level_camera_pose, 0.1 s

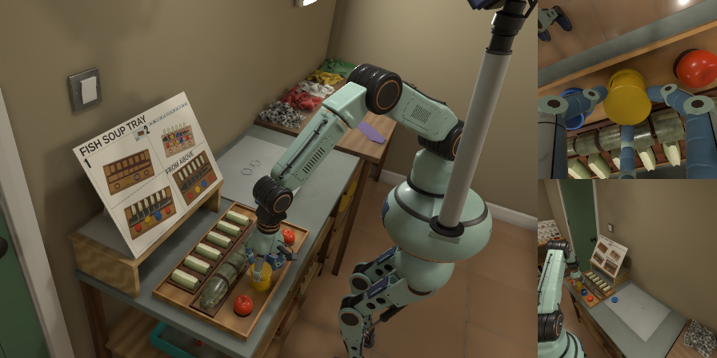R 72 814 767, 0 100 1, -97 0 -26, 54, tips 0 -35 146, 30 17 146, -30 18 146. Base. Camera 885, 6 56 83, 99 -11 0
R518704442500600501403500474054t500500500i500500500m500500500 B500500500

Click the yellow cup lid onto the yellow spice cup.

R518704442500600501403500474039t500507498i490495498m509495497
